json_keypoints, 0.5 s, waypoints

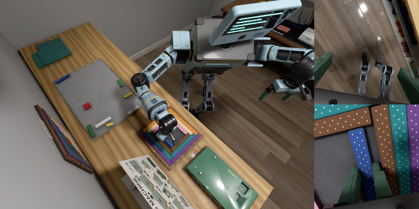R 580 -342 27, 0 0 -100, 67 -75 -1, 21. L 478 182 295, 0 0 -100, 0 -100 0, 110. Base. Camera 925 -419 948, -53 3 -85, 2 100 3
{"right": {"points": [580.4, -342.1, 147.4, 566.3, -326.5, 27.5, 593.4, -356.8, 27.3]}, "left": {"points": [478.5, 182.3, 414.9, 478.5, 117.3, 294.9, 478.4, 247.3, 294.9]}, "base": [0.0, 0.0, 0.000]}

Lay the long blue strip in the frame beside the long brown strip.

{"right": {"points": [580.3, -342.2, 145.3, 561.2, -321.0, 25.5, 598.3, -362.6, 25.1]}, "left": {"points": [478.4, 182.4, 415.0, 478.4, 117.4, 295.0, 478.3, 247.4, 295.0]}, "base": [0.1, 0.1, 0.000]}
